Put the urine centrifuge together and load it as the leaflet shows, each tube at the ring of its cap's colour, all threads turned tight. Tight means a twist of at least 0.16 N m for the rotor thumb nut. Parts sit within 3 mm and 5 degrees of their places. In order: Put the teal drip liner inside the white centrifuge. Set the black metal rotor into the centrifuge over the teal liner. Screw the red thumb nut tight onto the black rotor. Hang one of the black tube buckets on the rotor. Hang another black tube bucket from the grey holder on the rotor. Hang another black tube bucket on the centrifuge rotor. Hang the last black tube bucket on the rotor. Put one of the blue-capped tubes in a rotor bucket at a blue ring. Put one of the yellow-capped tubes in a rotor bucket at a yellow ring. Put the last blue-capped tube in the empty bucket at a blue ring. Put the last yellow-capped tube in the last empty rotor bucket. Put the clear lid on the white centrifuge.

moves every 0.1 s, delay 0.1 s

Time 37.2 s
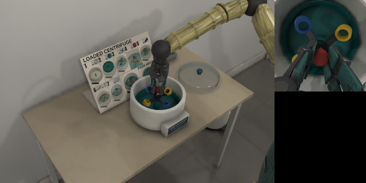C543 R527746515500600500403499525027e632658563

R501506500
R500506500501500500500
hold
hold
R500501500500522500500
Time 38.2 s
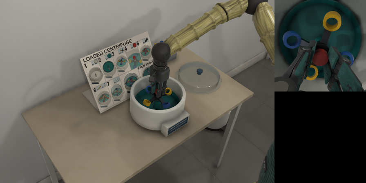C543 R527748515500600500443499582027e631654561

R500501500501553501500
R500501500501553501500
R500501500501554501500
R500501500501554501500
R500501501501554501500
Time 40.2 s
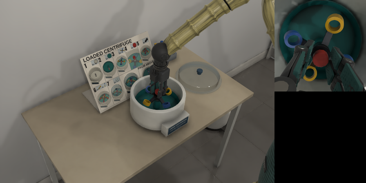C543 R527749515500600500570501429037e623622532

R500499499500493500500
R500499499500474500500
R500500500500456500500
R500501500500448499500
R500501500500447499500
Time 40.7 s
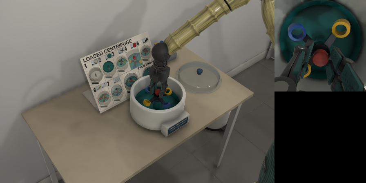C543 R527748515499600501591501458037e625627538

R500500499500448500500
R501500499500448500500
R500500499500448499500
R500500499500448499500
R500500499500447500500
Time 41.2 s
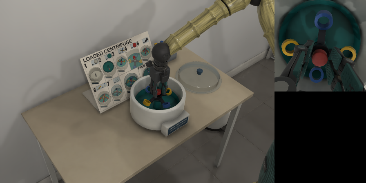C543 R527749515500600501585500553037e629640551

R500500499500447500500
R500500500500448499500
R500500499500448499500
R500500499500448500500
R500500500500447500500
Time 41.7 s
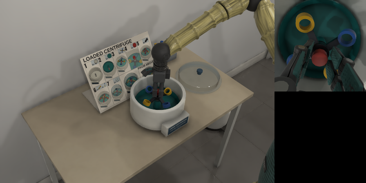C543 R527749515500600500502500600037e631650558

R500500499500447499500
R500500499501448499500
R500499499500448500500
R500500499500447499500
R500500500500447499500
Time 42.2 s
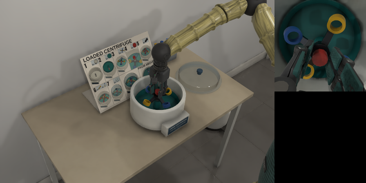C543 R527749515499600501418499557037e632658562

R499500499500448499500
R500500499500448500500
R500500500500448500500
R500500500500447499500
R500499499500447499500
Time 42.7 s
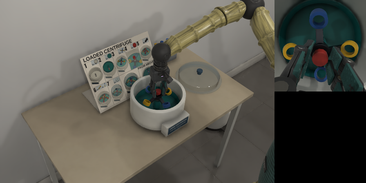C543 R527749515499600501407500462037e632664565

R500500499500448500500
R500500499500448500500
R500500500501447500500
R500500499501454500500
R501499499500474499500
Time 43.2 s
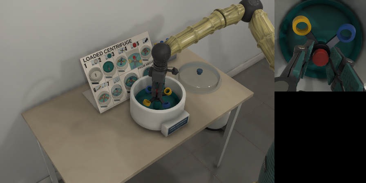C543 R527749515499600501481501402037e632669567

R500499499
R500500499500499500500
R500500499
hold
R500499499500500500463
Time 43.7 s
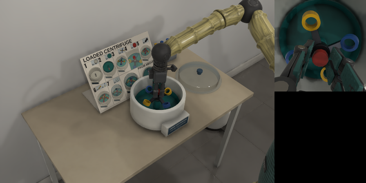C543 R527749515499600501505501400037e632670568

hold
hold
hold
R500500499500507500500
R500500499500527500500
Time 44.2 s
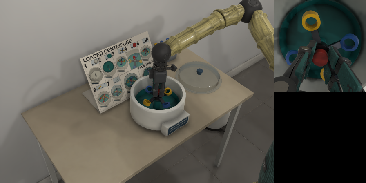C543 R527749515499600501505501400027e632670568

R500500499500544501500
R500500499500551501500
R500500499500552501500
R500499499500552501500e500494497
R500499499500552501500
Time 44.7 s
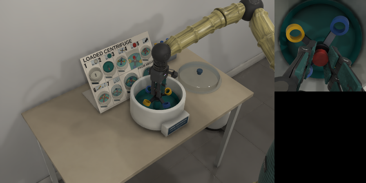C543 R527749515500600501435500424027e632666566

R500499499500553501500
R500499499500553501500
R500499499500552501500
R500499499500552501500
R500499499500552502500
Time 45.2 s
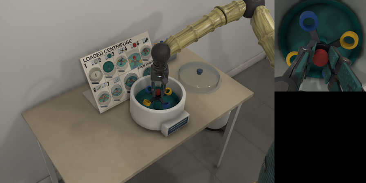C543 R527749515500600501401500512027e631661564

R500499499501552502500
R500499500501553501500
R500499500501553501500
R500499500501552501500
R500499500501552501500
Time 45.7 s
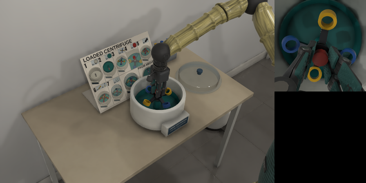C543 R527749515500600500456500590027e631654560

R500499500501552501500
R500499500501552501500
R500499500501553501500
R500499500501554501500e498482488
R500499500501555501500
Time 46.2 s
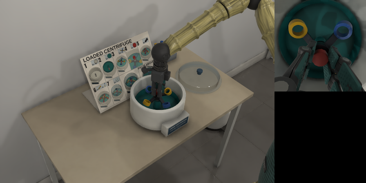C543 R527749515500600500550500587027e630645554

R500499500501555501500
R500498500501555501500
R500498500501555501500
R500498500501555501500
R500498500501555501500
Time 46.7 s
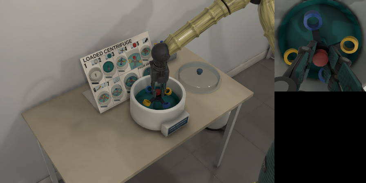C543 R527749514500600500600500501027e627634545

R500498500501555501500
R500498500501555501500
R500498501501546501500
R500498501501525501500
hold
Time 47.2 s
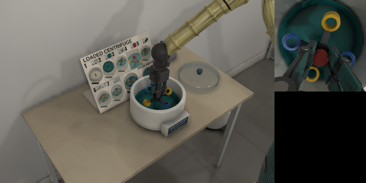C543 R527749514500600500556500417027e622621531

hold
R500498501501500500510
hold
hold
hold
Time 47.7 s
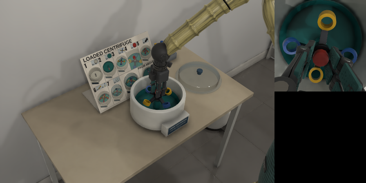C543 R527749515500600500550500413036e622620529

R500500498501498500500
R500500499500481500500
R500500499500459500500
R501501501500448500500
R500500500500446499500
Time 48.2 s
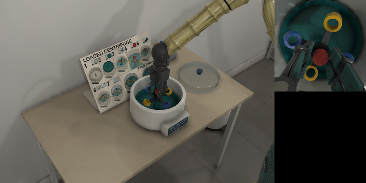C543 R527749515499600501574501432037e624623534

R500500499500446499500
R500500499500445499500
R500500499500445499500
R500500499500446500500
R500500499500446500500
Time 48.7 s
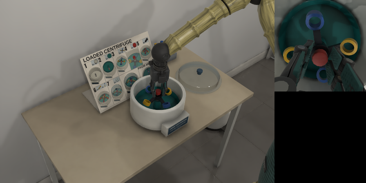C543 R527749515500600501596500528037e628637548

R500499499500445499500
R500500500500445499500
R500500499500446500500
R500500499500447500500
R500500499500448499500
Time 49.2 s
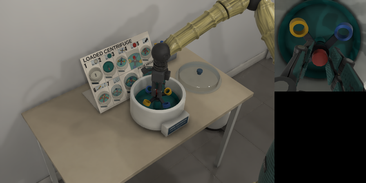C543 R527749515499600501526499597037e630649557

R500500499500448499500
R500500500500448500500
R500500500500448500500
R500500499500448499500
R500500499501448499500
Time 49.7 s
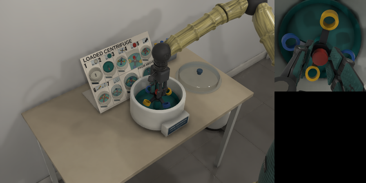C543 R527749515499600500434499575037e632657562

R500499499501448500500
R500500499500448499500
R500500500500448499500
R499500500500448499500
R501500499500448499500
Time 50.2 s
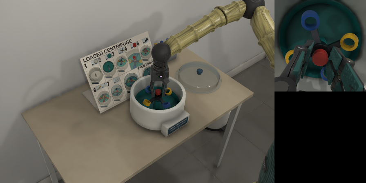C543 R527749515499600501401499487037e632663565

R500499499500448500500
R500500499500448500500
R500500499500448499500
R500500499501448499500
R500500499500452500500
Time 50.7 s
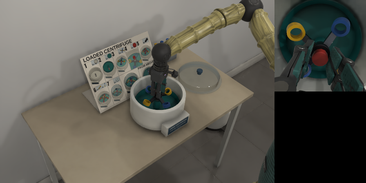C543 R527749515500600501456500410037e632668567

R500500500500470500500
R500499500
hold
R500499499500500500500
R500499499500500500463
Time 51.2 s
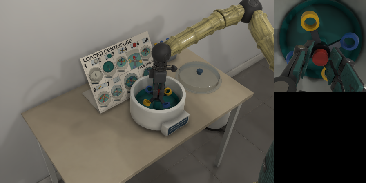C543 R527749515499600501501501400037e632670568

hold
R500500499
hold
R500500499500504500500
R500500499500522500500
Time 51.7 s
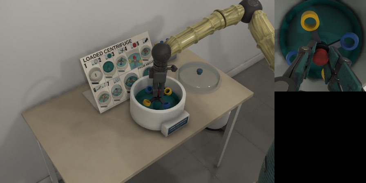C543 R527749515499600501501501400027e632670568

R500500499500541500500
R500500499500550501500
R500500499500552501500e500495498
R500500499500553501500
R500500499500553501500
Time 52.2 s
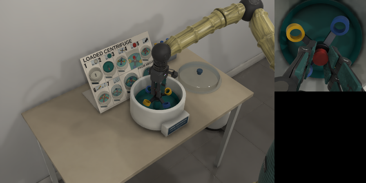C543 R527749515499600501436501424027e632667566

R500500499500552501500
R500500499500552501500
R500500499500553501500
R500500499500553502500
R500500499500552502500
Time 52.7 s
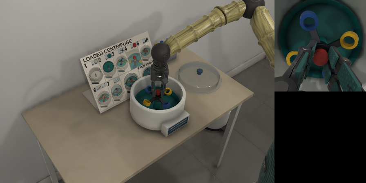C543 R527749515500600501401500512027e631661564

R500499499500552502500
R500499499500552501500
R500499499500552501500
R500499499501553501500
R500499500501553501500
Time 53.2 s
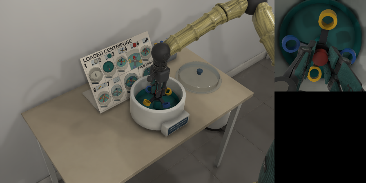C543 R527749515500600500455500589027e631655561

R500499500501552501500
R500499500501552501500
R499499500501553501500
R499499500501554501500e498483488
R500499500501554501500
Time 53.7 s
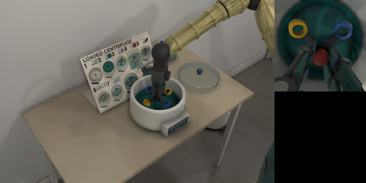C543 R527749515500600500550500587027e630646555

R500499500500554501500
R500499500501555501500
R500499500501555501500
R500499501500555501500
R500498501500555501500
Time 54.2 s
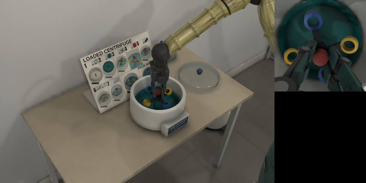C543 R527749514500600500600500502027e627635546

R500498501501555501500
R500498501501555501500
R500498501501550501500
R500498501501530500500
hold
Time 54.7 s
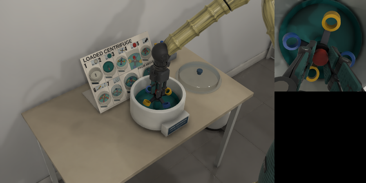C543 R527749514499600500555500417027e623622532

R500498501501501500500
hold
R500498501501500500510
hold
R500498501501499500500
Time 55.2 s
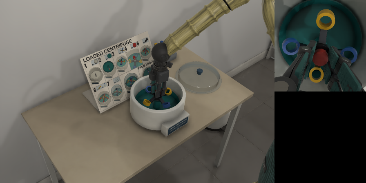C543 R527749514499600500547500412027e623621530

hold
R500500499501494500500
R500500499501475500500
R501500499500455499500
R501501500500446499500
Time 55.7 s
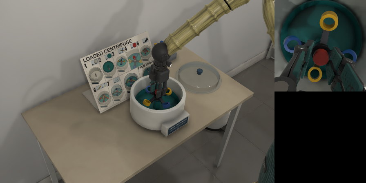C543 R527748515499600501561502421037e624622532

R500501500500445499500
R500500499500445499500
R499499499500445499500
R500500499500445499500
R500500499500445500500
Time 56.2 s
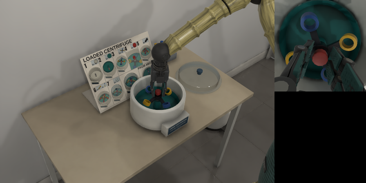C543 R527749515500600501599500512037e628636547

R500500499500445500500
R500500500500446499500
R500500500500447499500
R500500499500447499500
R500500499500447500500
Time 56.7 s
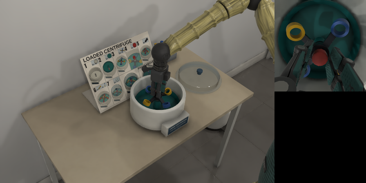C543 R527749515500600501542499591037e630648556

R500500499500448500500
R500500499500448499500
R500500500500448499500
R500500499500448499500
R500499499500448500500
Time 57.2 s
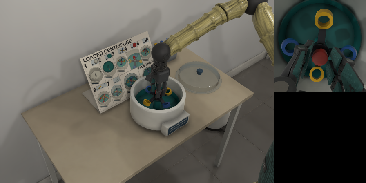C543 R527749515499600501447499585037e631656561

R500500499500447500500
R500500499500447499500
R500500499501448499500
R500500500500448500500
R500500500500448499500
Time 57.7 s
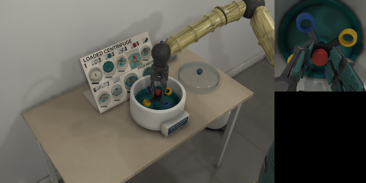C543 R527749515499600501400499502037e632663564

R500500500500448499500
R500499499500447500500
R500499499500447500500
R500500499501448499500
R500500499501448499500
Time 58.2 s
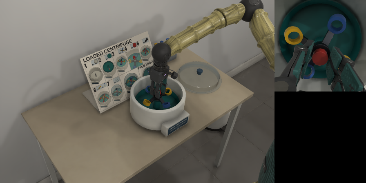C543 R527749515499600500443500418037e632668567

R500500499500454500500
R500499500500474500500
R500500499500492500500
R500500499
hold
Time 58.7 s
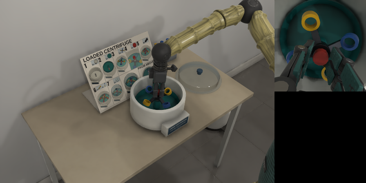C543 R527749515499600501502501400037e632670568

R501499500500500500463
R500500499
hold
hold
R500500499500507500500
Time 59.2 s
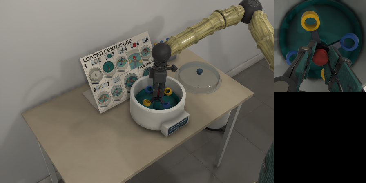C543 R527749515499600501502501400027e632671568

R500500499500526500500
R500500499500544500500
R500500499500551500500e499494498
R500500499500552501500
R500500499500552501500
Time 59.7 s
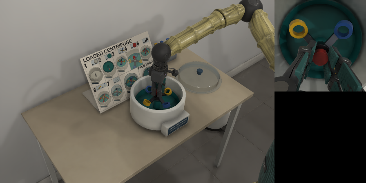C543 R527749515500600501449500414027e632668567

R500500499500553501500
R500500499500553501500
R500499499500552501500
R500499499500552501500
R500499499500552501500
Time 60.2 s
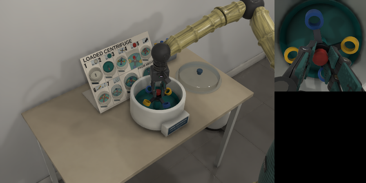C543 R527749515500600501400500495027e631663565

R500499499500553502500
R500499500501553502500
R500499500501552501500
R500499500501552501500e501489495
R500499500501552501500
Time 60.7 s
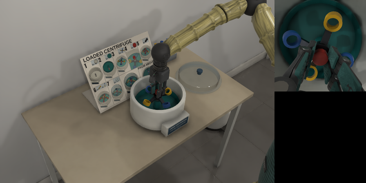C543 R527749515500600500441500580027e631656561

R500499500501552501500
R500499500501553501500
R500499500501553501500
R500499500501553501500
R500499500501553501500
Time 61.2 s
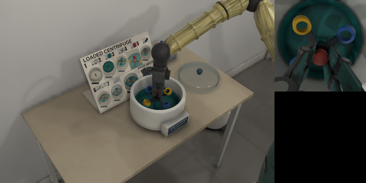C543 R527749515500600500534500594027e630649557

R500499500501554501500
R500499500501555501500
R500499500501555501500
R500498500501555501500
R500498500501555501500
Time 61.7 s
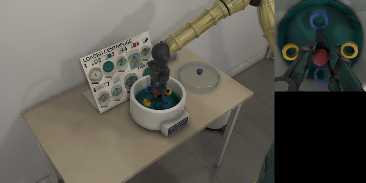C543 R527749515499600500598500520027e628638549

R500498500501555501500
R500498500501555501500
R500498500501555501500
R500498501501546501500
R500498501501525501500
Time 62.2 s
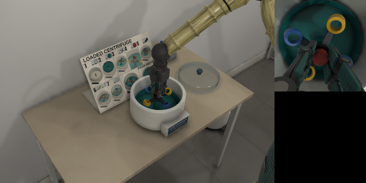C543 R527749514500600500567500426027e624625536

hold
hold
R500498501501500501510
hold
R500498500
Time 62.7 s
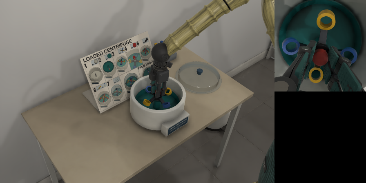C543 R527749515500600500548500412030e623622532

hold
R500500499500498500500
R500500499500481499500
R500500499500460499500
R500500500500449499500
